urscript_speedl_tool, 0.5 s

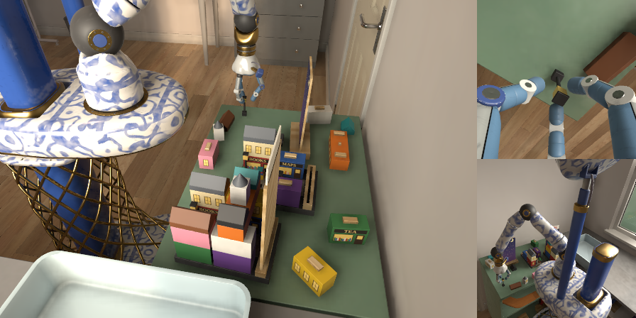R 17 577 1007, -1 100 -9, -100 0 6, 30, tips 0 -23 147, 19 11 146, -20 11 147. Base. Camera 649, -1 65 76, 100 1 0

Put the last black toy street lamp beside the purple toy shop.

speedl(in_tool([-0.001, -0.001, 0.009, 0.00, 0.00, 0.00]), a=5)
rq_move(221)
set_thumb([0.000, 0.012, 0.004])
set_index([-0.011, -0.007, 0.002])
set_middle([0.011, -0.006, 0.002])
set_base([0.000, 0.000, 0.000])
